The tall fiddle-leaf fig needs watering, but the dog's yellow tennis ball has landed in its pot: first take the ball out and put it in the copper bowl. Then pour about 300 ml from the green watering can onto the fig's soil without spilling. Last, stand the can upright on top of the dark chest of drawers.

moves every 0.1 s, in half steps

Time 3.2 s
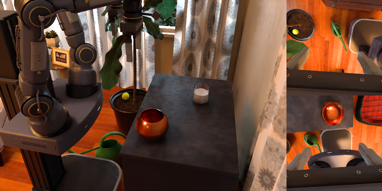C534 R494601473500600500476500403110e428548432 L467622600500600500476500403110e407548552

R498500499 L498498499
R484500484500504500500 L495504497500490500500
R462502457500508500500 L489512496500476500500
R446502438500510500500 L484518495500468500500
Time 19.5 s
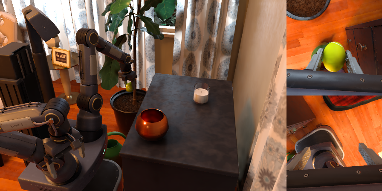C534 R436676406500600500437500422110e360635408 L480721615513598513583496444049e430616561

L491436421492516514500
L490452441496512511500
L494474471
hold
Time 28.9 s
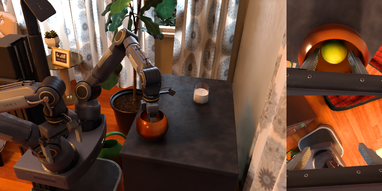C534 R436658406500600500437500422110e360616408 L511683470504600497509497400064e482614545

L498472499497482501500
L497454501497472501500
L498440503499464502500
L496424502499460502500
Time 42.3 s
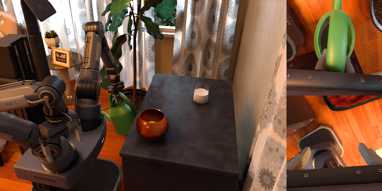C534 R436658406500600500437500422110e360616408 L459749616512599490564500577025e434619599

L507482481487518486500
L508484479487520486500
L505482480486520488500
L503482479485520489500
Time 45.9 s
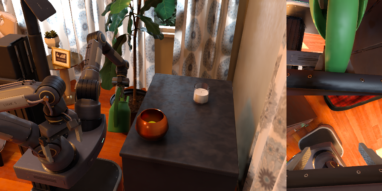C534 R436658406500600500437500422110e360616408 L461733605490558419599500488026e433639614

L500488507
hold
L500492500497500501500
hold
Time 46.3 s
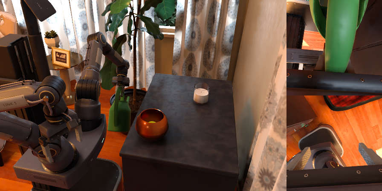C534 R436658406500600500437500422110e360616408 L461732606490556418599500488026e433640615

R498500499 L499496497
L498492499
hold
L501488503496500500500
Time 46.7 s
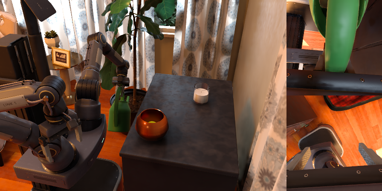C534 R436658406500600500437500422110e360616408 L461732606490556417599500488026e433641615

L500486507493500500500
L501484510490500501500
L501486514489500503500
L502484513489500503500
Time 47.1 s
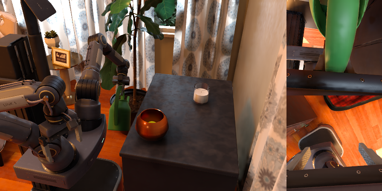C534 R436658406500600500437500422110e360616408 L461730608490551415599500488026e433643616

L502484513490500501500
L502484513490500501500
L501484514490500501500
L500484512490500501500
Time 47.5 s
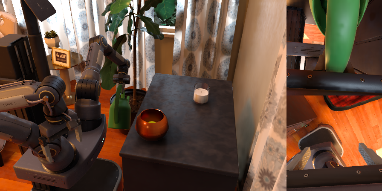C534 R436658406500600500437500422110e360616408 L462729611490547412599500488026e434646618

hold
L500492500
hold
hold
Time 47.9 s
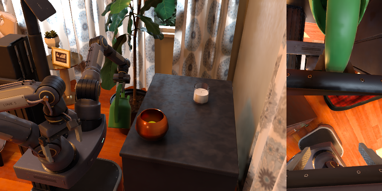C534 R436658406500600500437500422110e360616408 L462728612489545412599500488026e434647618

hold
hold
hold
hold
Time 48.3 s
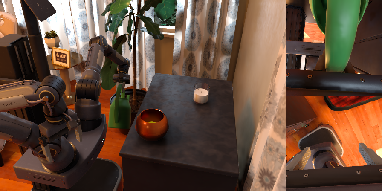C534 R436658406500600500437500422110e360616408 L462728612489546412599500488026e434647618

hold
hold
hold
hold
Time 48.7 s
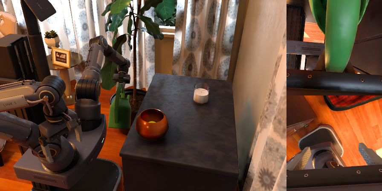C534 R436658406500600500437500422110e360616408 L462728612489546412599500488026e434647618

hold
hold
hold
hold
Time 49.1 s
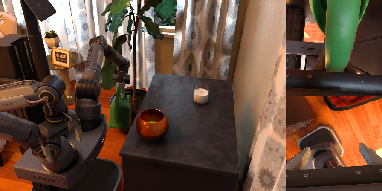C534 R436658406500600500437500422110e360616408 L462728612489545412599500488026e434647618

L499492497
hold
hold
L500494500
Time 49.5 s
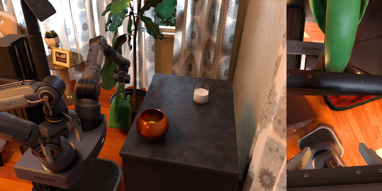C534 R436658406500600500437500422110e360616408 L462728611489545412599500488026e434647618

hold
hold
hold
L500488504495500501500
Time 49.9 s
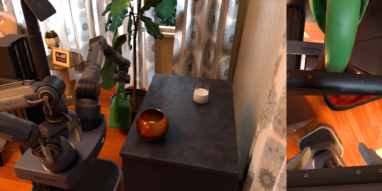C534 R436658406500600500437500422110e360616408 L462728611489545412599500488026e434647618

L500484512492502502500
L501484514490502501500
L503484515488500500500
L503482515488500500500
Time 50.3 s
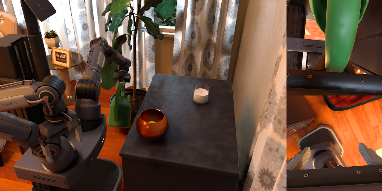C534 R436658406500600500437500422110e360616408 L462726614488541410599500487026e435650619

L502482513489500503500
L500486507
hold
hold
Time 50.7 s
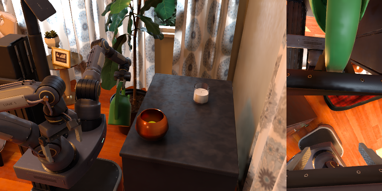C534 R436658406500600500437500422110e360616408 L462724616488538408599501487026e436652620

hold
L500494500496500500500
hold
hold
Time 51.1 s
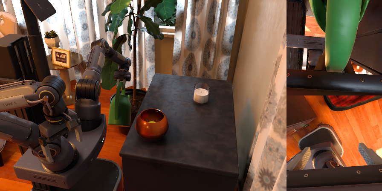C534 R436658406500600500437500422110e360616408 L462724616488538408599500487026e436653620

hold
hold
hold
hold
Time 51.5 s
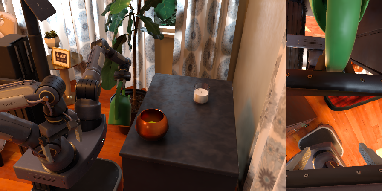C534 R436658406500600500437500422110e360616408 L462724616488538408599500487026e436653620

L499494497496498500500
hold
hold
L500492500
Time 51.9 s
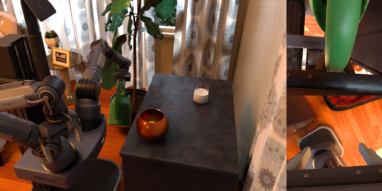C534 R436658406500600500437500422110e360616408 L462725616489537408599500488026e436653620

hold
hold
hold
hold
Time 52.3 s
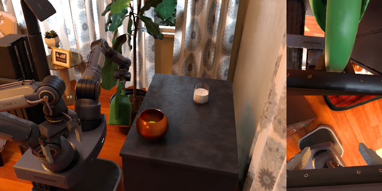C534 R436658406500600500437500422110e360616408 L462724616489537408599500488026e436653620

hold
hold
hold
hold
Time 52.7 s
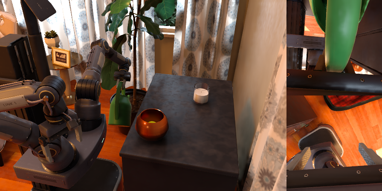C534 R436658406500600500437500422110e360616408 L462724616489537408599500488026e436653620

hold
hold
hold
hold
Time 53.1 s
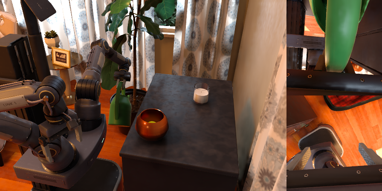C534 R436658406500600500437500422110e360616408 L462724616489537408599500488026e436653620

hold
hold
hold
hold
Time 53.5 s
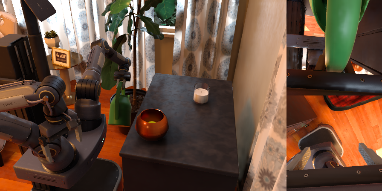C534 R436658406500600500437500422110e360616408 L462724616489537408599500488026e436653620

hold
hold
hold
hold
